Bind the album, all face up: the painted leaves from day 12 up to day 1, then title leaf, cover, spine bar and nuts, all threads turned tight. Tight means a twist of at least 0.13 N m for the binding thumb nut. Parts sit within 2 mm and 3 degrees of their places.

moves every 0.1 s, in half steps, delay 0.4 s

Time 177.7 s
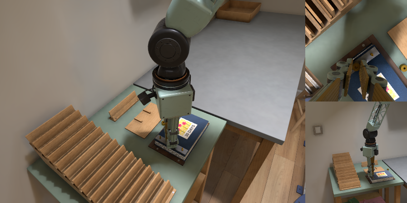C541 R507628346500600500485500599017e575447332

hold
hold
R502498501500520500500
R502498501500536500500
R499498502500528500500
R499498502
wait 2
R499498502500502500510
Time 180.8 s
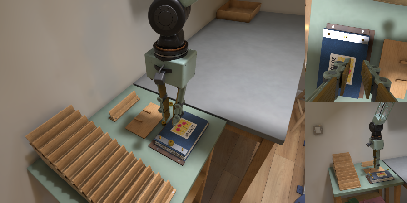C541 R508618365500600499413500550027e581443343

R503500546500426500500
R501502544502426501500
R501500544503426499500
R503500546503426499500
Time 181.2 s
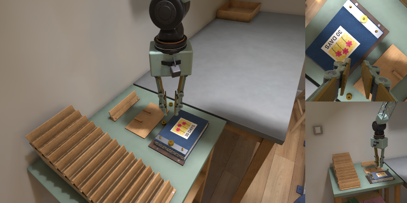C541 R509618376500600500401500489027e582445351

R503500546502426501500
R503500546502426501500
R501500544502426501500
R502504543501428498500
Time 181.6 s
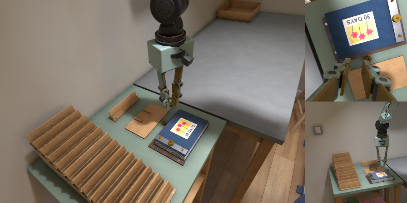C541 R509618385500600500418500443027e583446355

R503508541501426498500
R502518536502424501500
R502526533502426501500
R500534524502436501500
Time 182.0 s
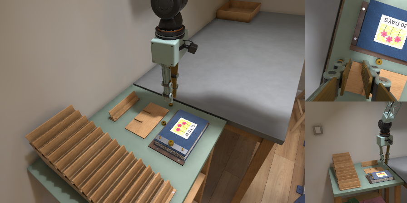C541 R510618394500600500461500408027e584448361

R500536517502448501500
R502530508502468501500
R499520504502486501500
hold
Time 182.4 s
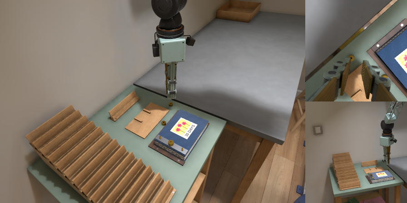C541 R510623403500600500523500403027e583454367

hold
R500500500
R500502500500500500500
hold
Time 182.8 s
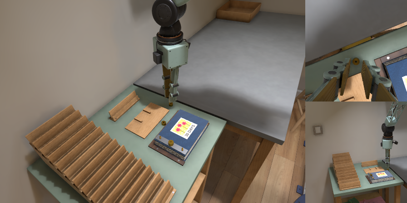C541 R510628405500600500543500410027e581457369

hold
R502514501
R502530501
R502538501
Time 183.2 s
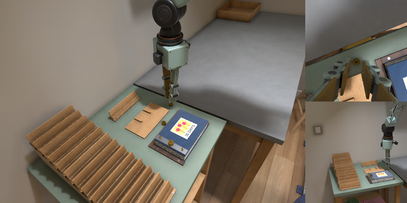C541 R510629405500600500543500410027e581457369

R500532500
R500522500
R500516500
hold
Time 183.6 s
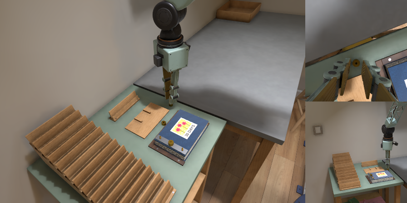C541 R511633405500600500543500410027e579460370

hold
hold
R500500500500500500473
hold
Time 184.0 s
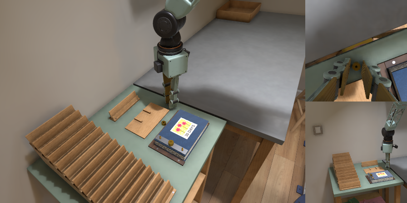C541 R511637405500600500543500410027e578462370

hold
hold
hold
hold
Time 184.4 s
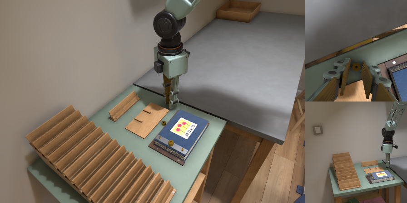C541 R511637405500600500543500410027e578462370

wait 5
R500502500
hold
hold
R499482497500494500500
R500460493500484500500
R504438483500466500500
R504434473500448500500
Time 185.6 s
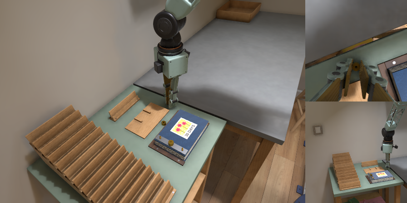C541 R511637405500600500543500410017e578462370

R503442456499434497500
R504458442499426497500
R505480429499424497500
R508492418499424497500
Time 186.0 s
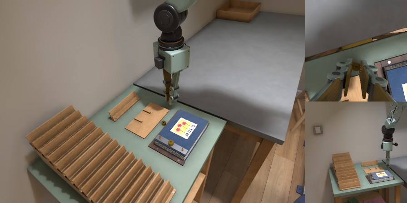C541 R511630404499600500555501416017e581457368

R507500412499424497500
R507500412497424498500
R509500412497422498500
R508500414497422498500
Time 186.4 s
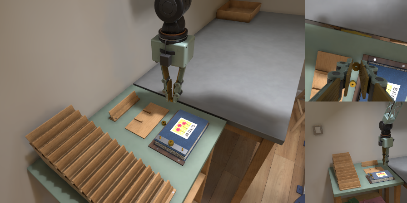C541 R512620392499600501590501456017e584448359

R507500412498424499500
R508500414498424499500
R507500412496424499500
R508500414497426498500
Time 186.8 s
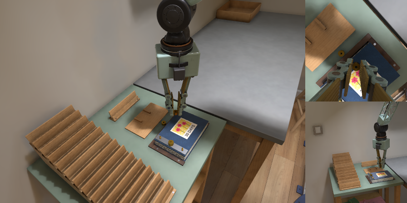C541 R513621373500600501599500514017e583443348

R508506425497434498500
R506512438498446499500
R502514465497466501500
R502512482496484499500
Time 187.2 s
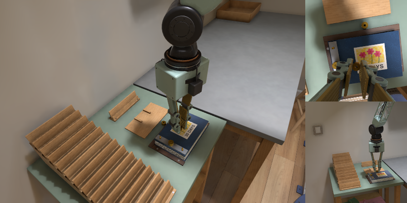C541 R515620354500600501575499566017e582440336

R501508496
hold
hold
hold
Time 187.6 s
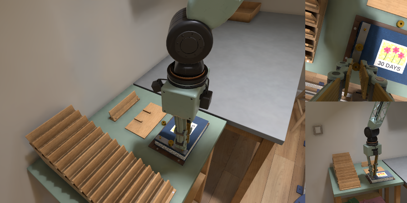C541 R516623340500600502542498591017e581440328

hold
R500504500
R500508500
R498512499502500501500
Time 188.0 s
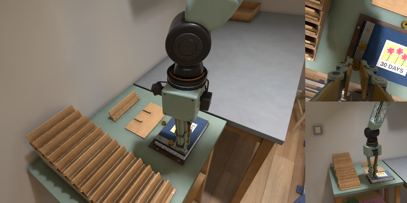C541 R516624340500600500541500591017e580441328

R500512500
R500510500
R500510500
R500508500
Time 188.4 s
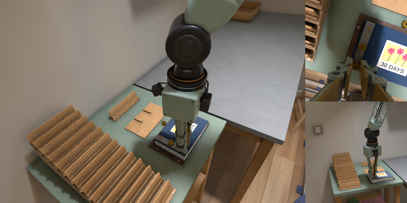C541 R516625340500600500541500591017e580441328

R500504500
R500500500
hold
hold
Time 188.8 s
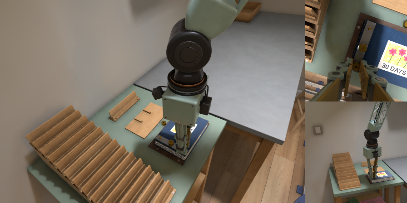C541 R516627340500600500541500591017e578443328

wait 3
R500500500500534500500
R500500500500568500500
R500500500500580500500
R500500500500580500500
R500500500500580500500
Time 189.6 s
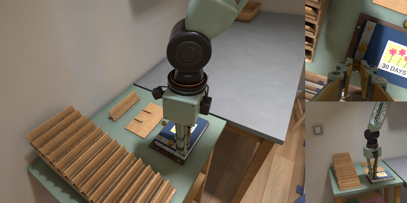C541 R516627340500600500550500587017e578443328

R500500500500578500500
R500500500500580500500
R500500500500580500500
R500500500500580500500
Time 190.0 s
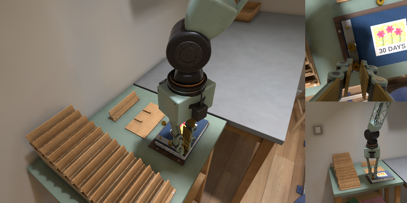C541 R516627340500600500587500549017e578443328

R500500500500580500500
R500500500500580500500
R500500500500580500500
R500500500500580500500
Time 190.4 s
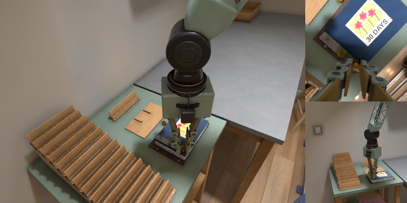C541 R516627340500600500599500483017e578443328

R500500500500580500500
R500500500500582500500
R500500500500580500500
R500502500500580500500
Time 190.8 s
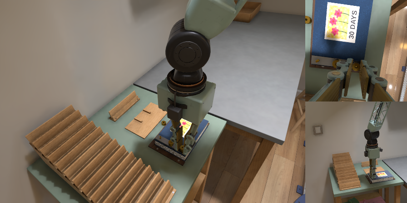C541 R516627340500600500576500435017e578443328

R500502500500580500500
R499502502500580500500
R500502500500582500500
R500502500500580500500
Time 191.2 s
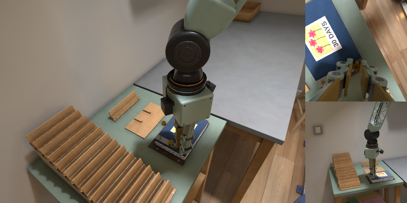C541 R516627340500600500525500403017e578443329

R500502500500580500500
R500502500500580500500
R500502500500580500500
R500502500500580500500
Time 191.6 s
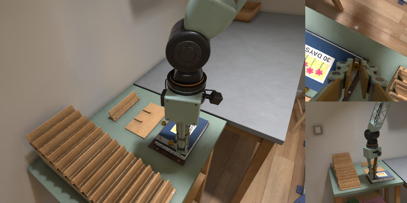C541 R516627340500600500464500407017e578443329

R500502500500580500500
R500502500500580500500
R500502500500580500500
R500502500500580500500
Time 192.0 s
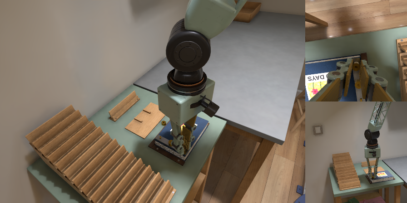C541 R516627340500600500417500444017e578443329

R500502500500582500500
R500502500500580500500
R500502500500580500500
R500502500500580500500
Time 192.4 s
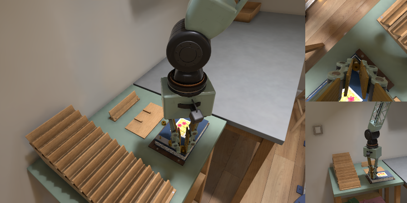C541 R516627340500600500400500502017e578443329

R500502500500580500500
R500502500500580500500
R500502500500582500500
R500502500500582500500
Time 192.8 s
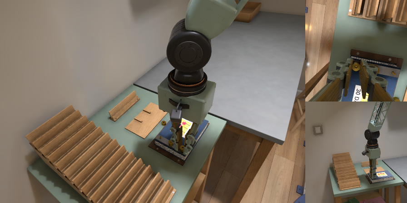C541 R516627340500600500419500559017e578443329

R500502500500570500500
R500502500500540500500
hold
hold
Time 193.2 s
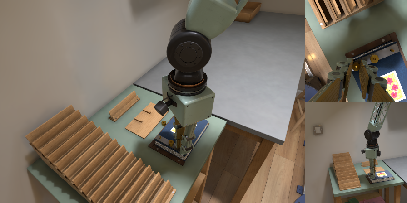C541 R516627340500600500469500595017e578443329

R500502500500464500510
R500502500500432500508
R500502500500418500500
R500500500500418500500
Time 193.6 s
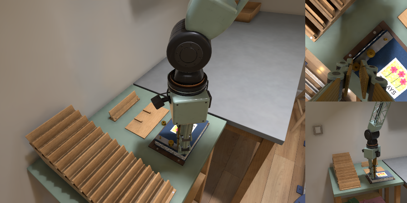C541 R516627340500600500494500600017e578443328

R500498500500418500500
R500498500500418500500
R500500500500420500500
R500500500500420500500
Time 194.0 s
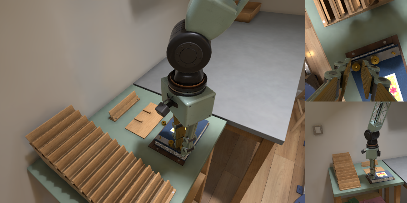C541 R516627340500600500448500586025e578443328

R500500500500418500500
R500500500500420500500
R500500500500420500500
R500500500500420500500
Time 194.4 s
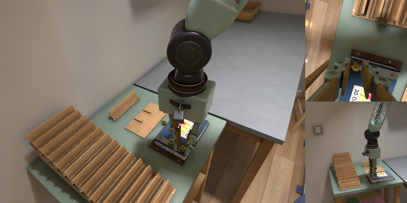C541 R516627340500600500408500540025e578443329

R500500500500420500500
R500500500500420500500
R500500500500420500500
R500500500500418500500
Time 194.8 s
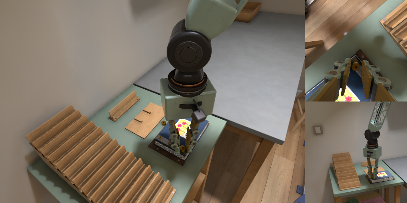C541 R516627340500600500402500479025e578443329

R500500500500418500500
R500500500500420500500
R500500500500420500500
R500500500500420500500
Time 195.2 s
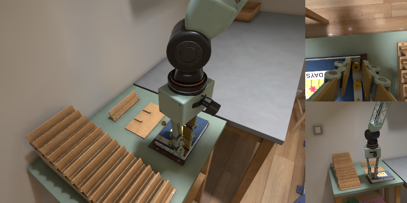C541 R516627340500600500432499427025e578443329

R500500500502420501500
R500500500502420501500
R500500500500420500500
R500500500500420500500
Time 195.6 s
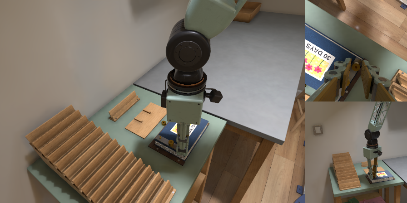C541 R516627340500600499488499401025e578443329

R500500500500420500500
R500500500500420500500
R500500500500420500500
R500500500500420500500
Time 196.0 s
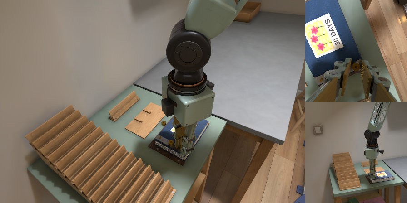C541 R516627340500600500553500415025e578443329

R500500500500420500500
R500500500500420500500
R500500500500420500500
R500500500500418500500
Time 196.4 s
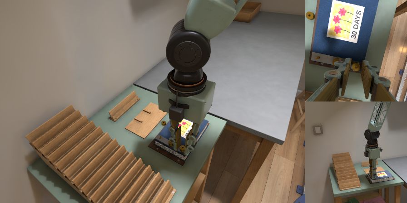C541 R516627340500600500589500455025e578443329

R500500500500418500500
R500500500499420502500
R500500500499420502500
R500500500500420500500
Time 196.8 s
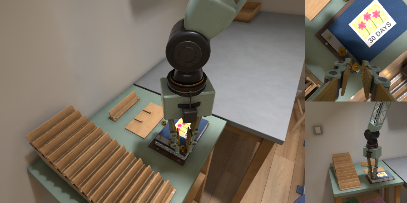C541 R516627340500600500597500523025e578443329

R500500500500420500500
R500500500500440500475
R500500500500502500500
R500500500500558500500
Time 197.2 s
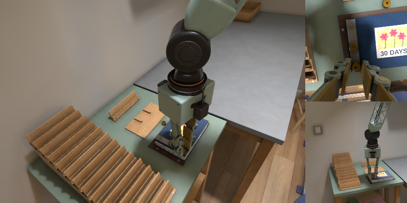C541 R516627340500600499567500575025e578443329

R500500500500580500500
R500500500500582500500
R500500500500580500500
R500500500500580500500
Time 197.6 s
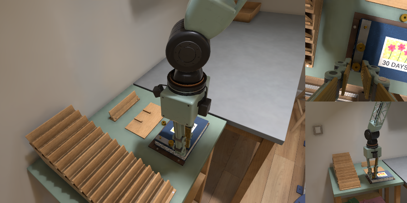C541 R516627340500600500557500582020e578443329

R500500500500580500500
R500500500500582500500
R500500500500580500500
R500500500500580500500
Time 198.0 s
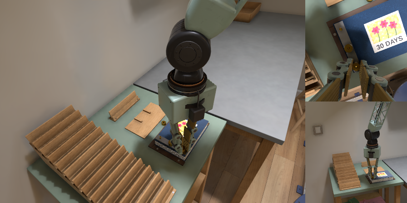C541 R516627340500600500594500534017e578443329

R502500501500580500500
R502500501500582500500
R500500500498582499500
R500500500498580499500
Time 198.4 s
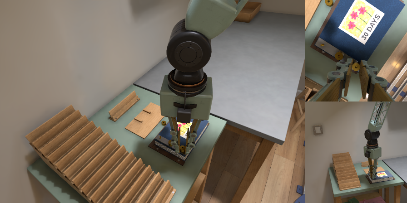C541 R516627340500600500594500466017e578443329

R500500500500580500500
R500500500500582500500
R500500500500580500500
R500500500500580500500
